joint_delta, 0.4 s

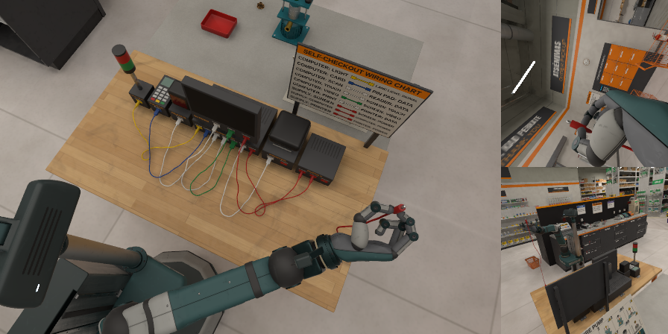R joints -47 17 65 -14 110, 510 520 1563, 4 87 50, 100 -3 -3, 1, tips 19 35 107, 20 56 108, 7 45 62. Torso joints 570. Base. Camera 339 296 2088, -16 31 -94, 89 46 0

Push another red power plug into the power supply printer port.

R498506495500500499t501508496i501492495m500499500 B500500500
